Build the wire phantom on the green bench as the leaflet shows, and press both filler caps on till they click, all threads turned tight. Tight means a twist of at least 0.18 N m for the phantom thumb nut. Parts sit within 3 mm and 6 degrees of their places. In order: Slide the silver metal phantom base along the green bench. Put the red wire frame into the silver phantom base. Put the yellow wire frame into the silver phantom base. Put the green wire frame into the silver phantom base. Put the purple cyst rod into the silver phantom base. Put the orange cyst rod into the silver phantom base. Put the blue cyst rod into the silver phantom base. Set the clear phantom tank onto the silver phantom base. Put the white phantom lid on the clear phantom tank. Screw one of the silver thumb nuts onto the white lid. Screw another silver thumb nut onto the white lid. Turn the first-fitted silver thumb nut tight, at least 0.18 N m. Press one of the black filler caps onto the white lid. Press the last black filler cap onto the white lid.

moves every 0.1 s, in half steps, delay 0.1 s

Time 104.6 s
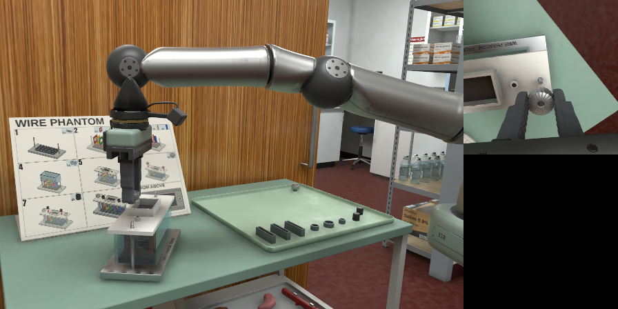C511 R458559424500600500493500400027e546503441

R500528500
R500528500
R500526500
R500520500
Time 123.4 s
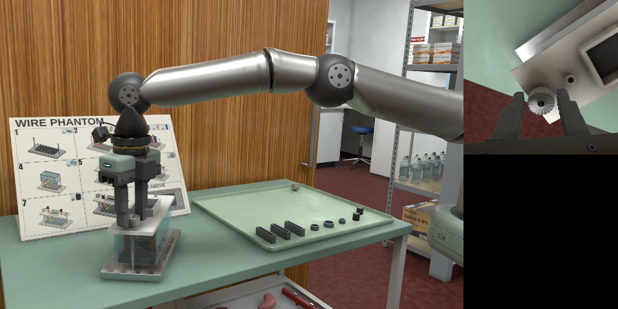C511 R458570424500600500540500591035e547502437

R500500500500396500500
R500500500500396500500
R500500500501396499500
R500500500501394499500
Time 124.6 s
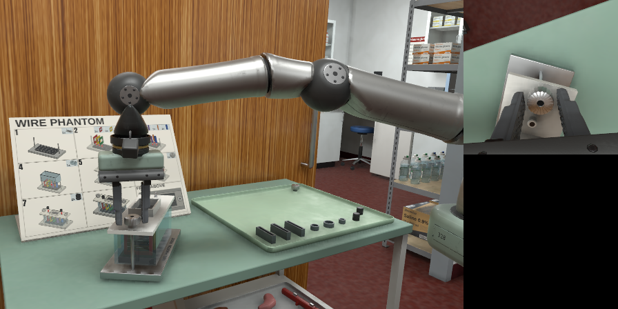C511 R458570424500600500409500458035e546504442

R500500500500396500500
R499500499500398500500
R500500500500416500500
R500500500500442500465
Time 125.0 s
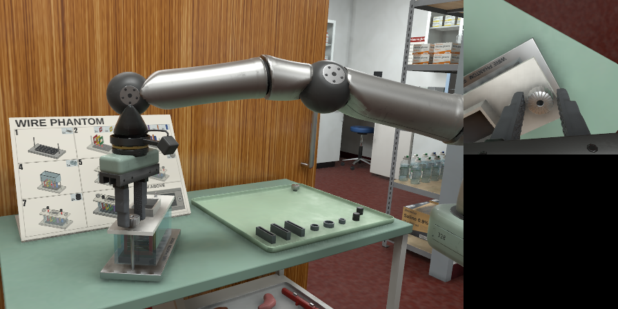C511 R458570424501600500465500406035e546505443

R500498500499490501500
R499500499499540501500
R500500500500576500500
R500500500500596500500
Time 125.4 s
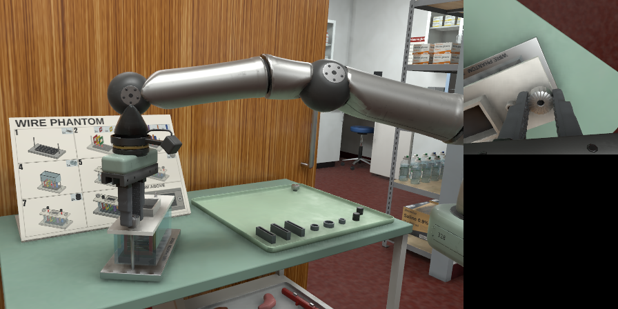C511 R458570424500600500460500408025e546505443

R500500500500604500500
R499500499500604500500e500502497
R499500499500604500500
R499500499500604500500
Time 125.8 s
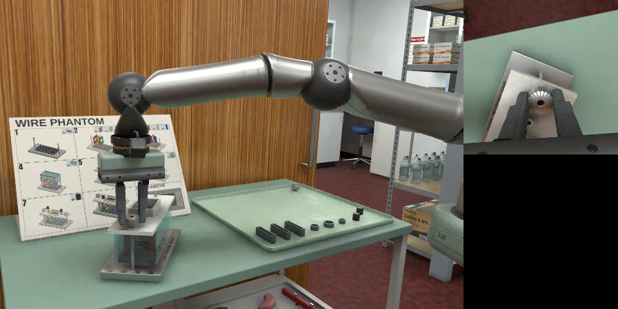C511 R458570424500600500407500464025e546504442

R499500499500604500500
R499500499500606500500
R499500499500606500500
R499500499500604500500
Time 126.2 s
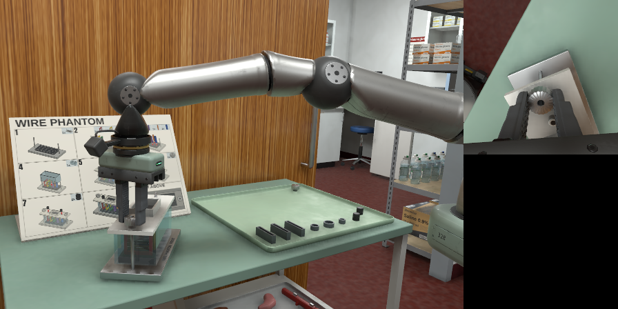C511 R458570424500600500410500543025e546503441

R499500499500604500500
R499500499500604500500
R499500499500604500500
R499500499500604500500
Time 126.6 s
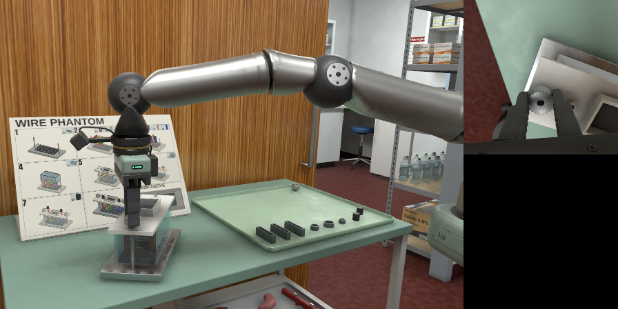C511 R458570424500600500479500598025e547503439

R499500499500604500500
R499500499500604500500
R499500499500604500500
R499500499500604500500
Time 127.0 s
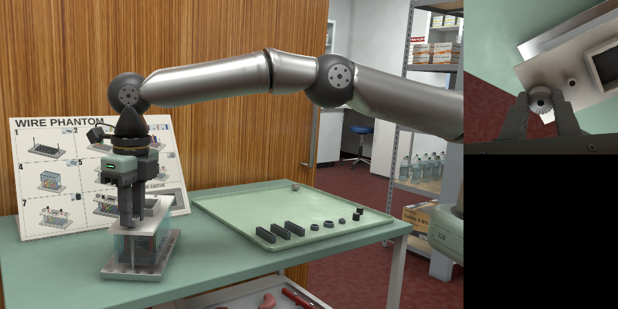C511 R458570424500600500547500588025e547502437

R499500499500606500500
R499500499500606500500
R500500500500604500500e500498500
R500500500500604500500
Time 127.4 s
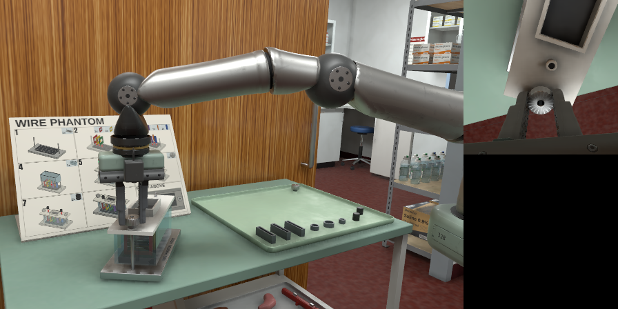C511 R458570424500600500596500526025e547502435

R500500500500604500500
R499500499500604500500
R499500499500604500500
R500500500500602500500
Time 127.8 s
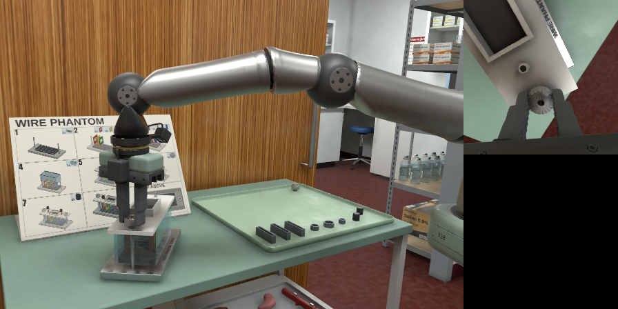C511 R458570424500600500580500440025e547502434

R500500500500586500500
R500500500500562500500
R500500500500534500500
hold
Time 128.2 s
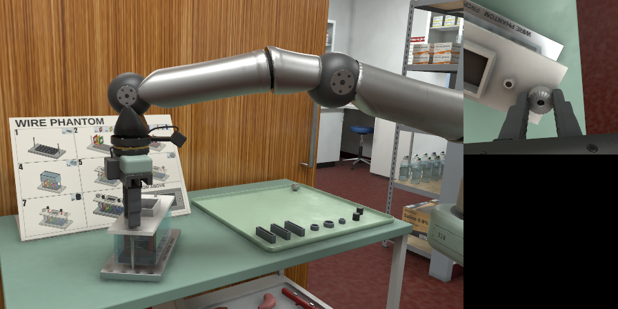C511 R458570424500600500544500410025e547502433

hold
R500500500500500500513
hold
hold
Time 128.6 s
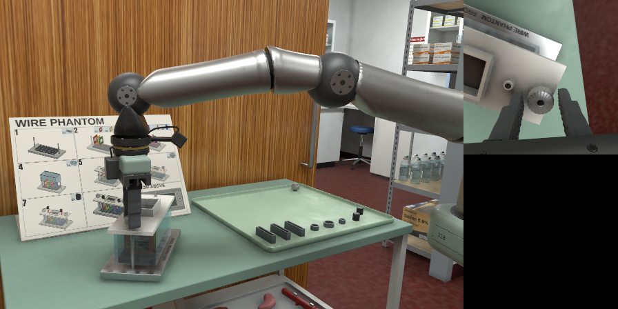C511 R458570424500600500542500409038e547502433

hold
R500498500
R500484500
R501470504500498500500
R512466519500490500500
R526470538500482500506
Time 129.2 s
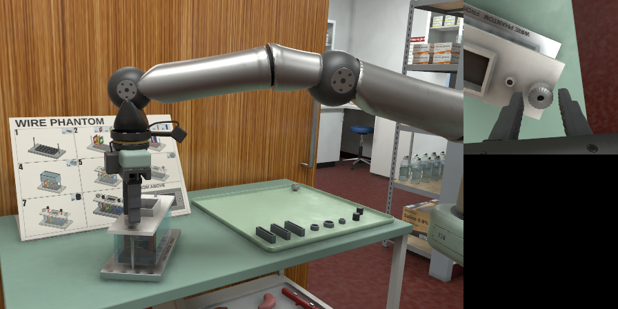C511 R458566425500600500544500410038e549498434

R541478560500474500500
R550490576500466500500
R555500585500462500500
R555506585501460499500
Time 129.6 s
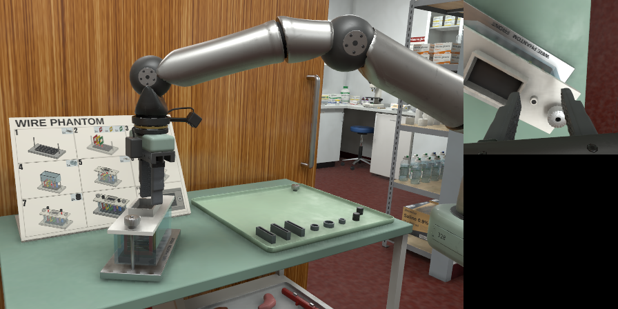C511 R466562437500600500560500420044e554483439

R555508585501460499500e534450556
R555510585500462500500
R556510587499462499500
R553510584499462499500
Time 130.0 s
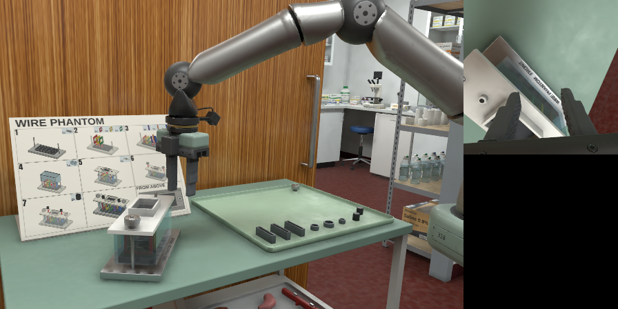C511 R480564458499600500583501445044e564469454

R553512584500462500500
R556512587500462500500
R555510585500460500500
R555510585501460499500
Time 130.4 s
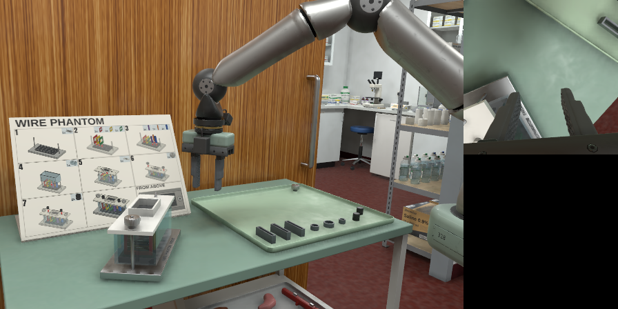C511 R490567475500600500595500468044e569465462

R555512585501462499500
R553512584500462500500
R555512585500462500500
R555510585500462500500e534496556
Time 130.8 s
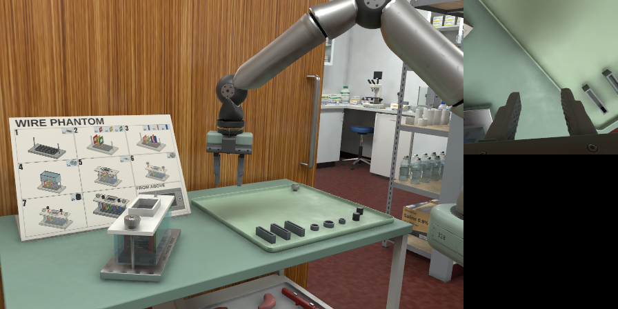C511 R504569497499600500600501502044e578461476

R555510585499462499500e535500557
R556512587499462499500e534502553
R553512584500460500500e534504550
R553512584500460500500e534506550
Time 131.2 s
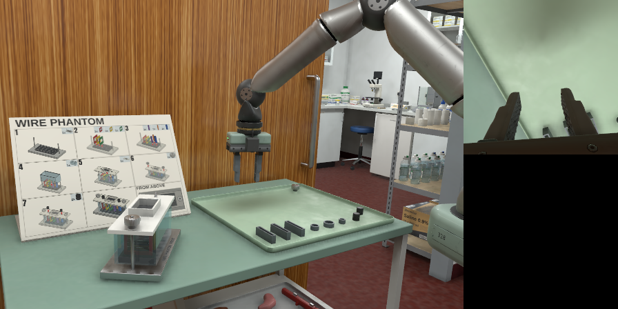C511 R515572513500600500596500528044e583461485

R555512585501462499500e534508550
R555512585501462499500
R555512585500462500500
R555512585500462500500
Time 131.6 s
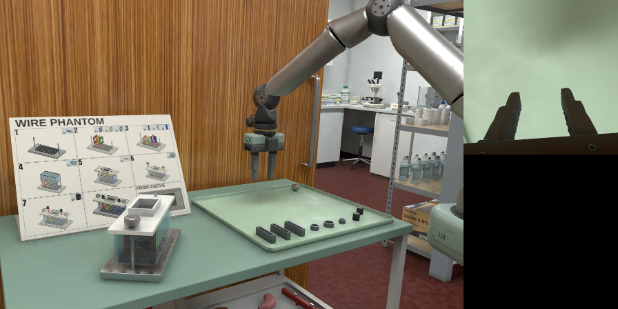C511 R527574532500600500583500556044e591463496

R555510585500462500500
R555510585500460500500
R555512585500460500500
R555514585500462500500
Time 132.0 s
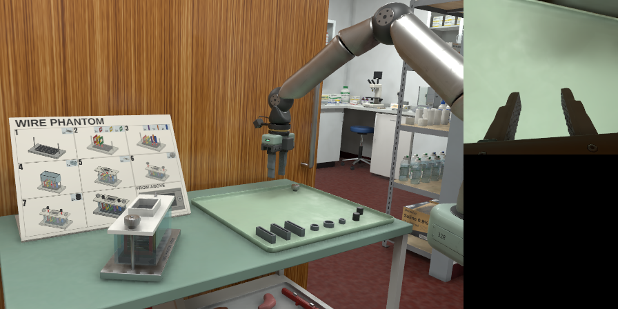C511 R539577552500600500563500578044e599467507

R553516584500462500500
R555520582500462500500
R548526575501466501500
R540530563501472501500
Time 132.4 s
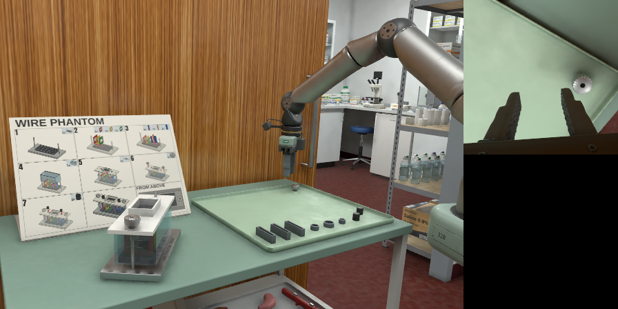C511 R551580571500600499537501593044e607475517

R527530543501482499500
R514526522501490499500e510524518
R504514507
hold
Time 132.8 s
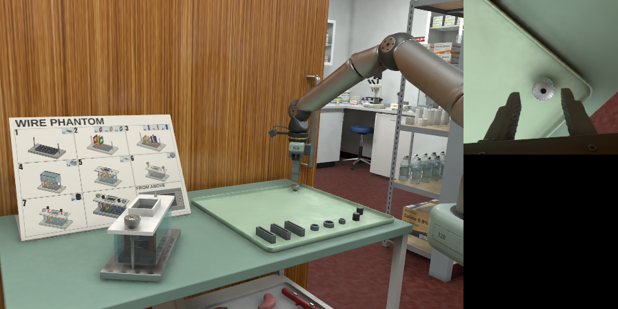C511 R557587580500600500522500598044e611482524

hold
R500516500
R500530500
R500534500
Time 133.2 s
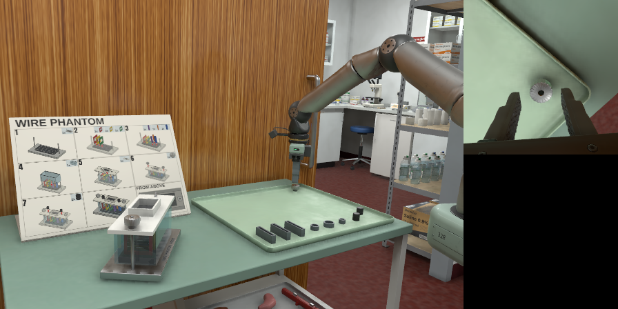C511 R558588581500600500522500598044e611483524

R500528500
R500516500
R500504500
hold
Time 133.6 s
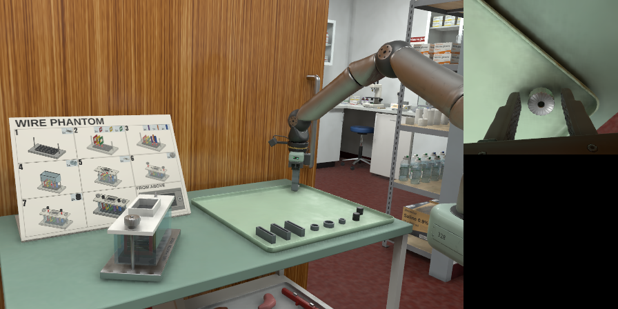C511 R558595581500600500522500598044e610487526

R500500500500500500460
R500500500500500500460
R500500500500500500466
hold
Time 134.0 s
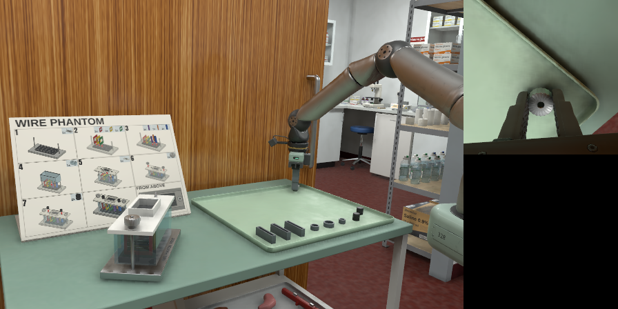C511 R558595581500600500522500598025e610487526

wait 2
R496484496500496500500
R488466487500490500500
R471456467500474500500
R453456448500458500500
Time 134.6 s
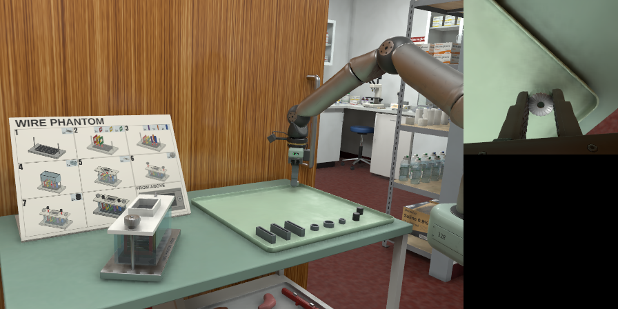C511 R554588577500600500512500599025e610482523

R438460434500448500500
R432464427500442500500
R430470425499438499500
R429472424499438499500e480492483
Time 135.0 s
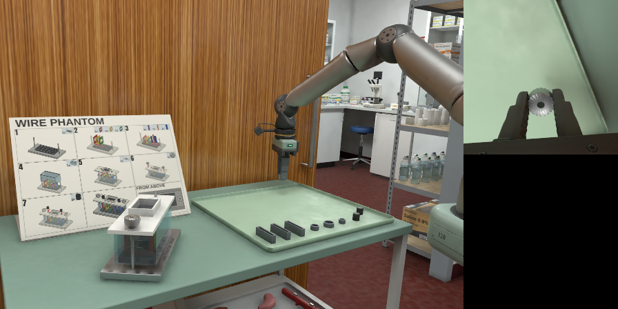C511 R542581564500600500474500597025e607477519

R429474424499438501500
R431474423499438501500
R429474424500438500500
R429474424500438500500
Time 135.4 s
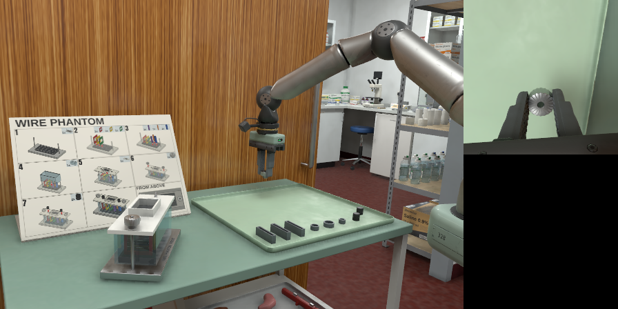C511 R526575546500600500432500573025e601475515

R429474424500438500500
R429474424500440500500
R430476425500440500500
R430476425499438501500
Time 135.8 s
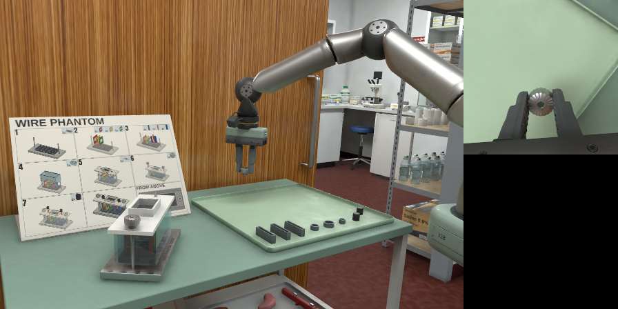C511 R510569529500600500406500533025e593476510

R429474424499438501500e458520484
R429474424500438500500e454522479
R429474424500438500500e449522470
R428474422500438500500e448526466
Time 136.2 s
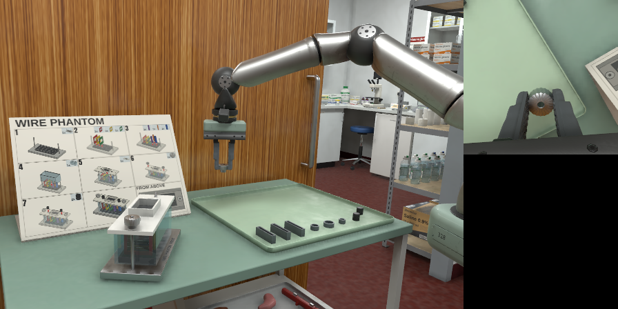C511 R495563512500600500401500485025e583480506

R429476424501440501500
R430474425501438501500
R431474423500438500500
R429478424500438500500
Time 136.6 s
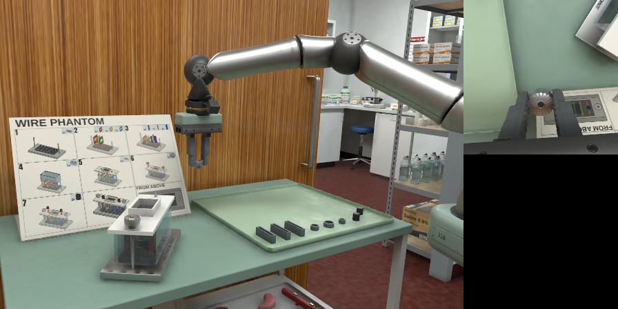C511 R479557495500600500419500441025e571486497

R428480422500438500500
R430486425500440500500
R440500436501448501500
R454512452500460503500
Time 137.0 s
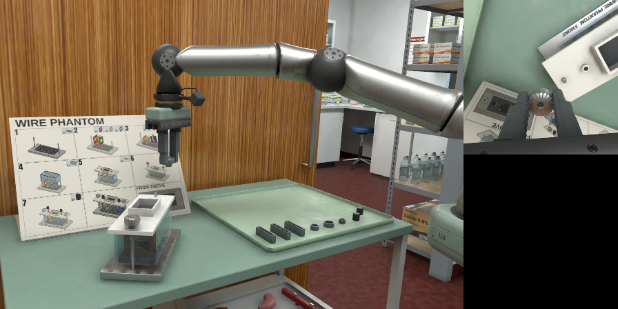C511 R464554478501600500455500411025e556496480

R476520473499476501500
R491526490
R497516500
hold
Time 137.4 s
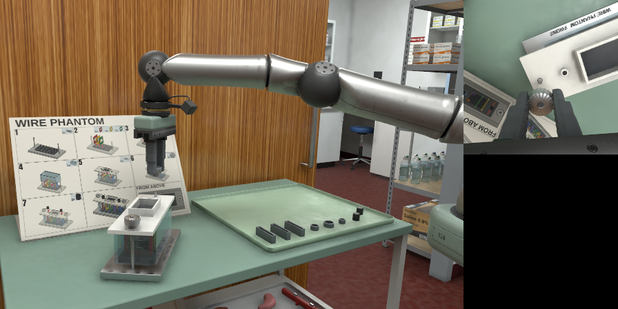C511 R459558473500600500469500405025e549505470

R500500500
hold
R500502500
R501510501
R501520501
R500526500
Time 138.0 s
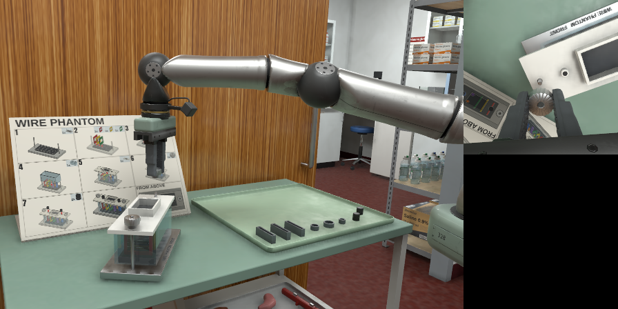C511 R459559473500600500469500405025e550505470

R500528500
R500526500
R500520500
R500514500
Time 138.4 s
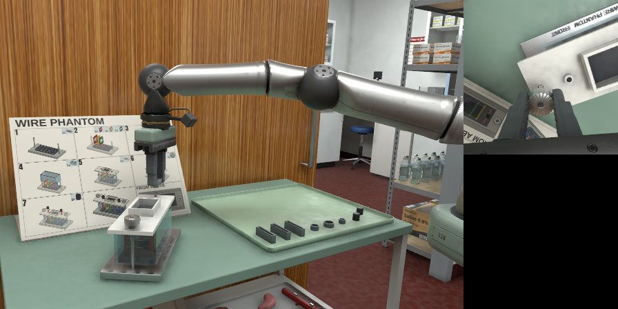C511 R459565473500600500468500405025e550506472

R500510500
R500508500
R500506500
R500504500
